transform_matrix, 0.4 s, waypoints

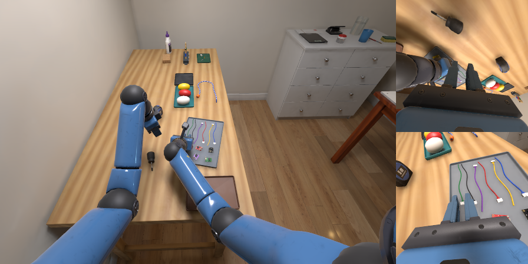R 741 -76 22, 79 -31 -53, -37 -93 0, 17. L 684 55 149, 26 -16 -95, 92 35 19, 22. Camera 110 -15 707, 69 -13 -72, -18 -98 0
right matrix: 0.493 -0.372 0.787 0.741 -0.200 -0.928 -0.314 -0.076 0.847 -0.002 -0.532 0.022; gripper: 0.017
left matrix: -0.302 0.917 0.261 0.684 0.922 0.350 -0.163 0.055 -0.241 0.191 -0.952 0.149; gripper: 0.022

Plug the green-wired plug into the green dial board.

right matrix: 0.495 -0.367 0.788 0.741 -0.197 -0.930 -0.309 -0.076 0.846 -0.002 -0.533 0.022; gripper: 0.008
left matrix: -0.308 0.915 0.262 0.684 0.919 0.357 -0.166 0.055 -0.245 0.190 -0.951 0.149
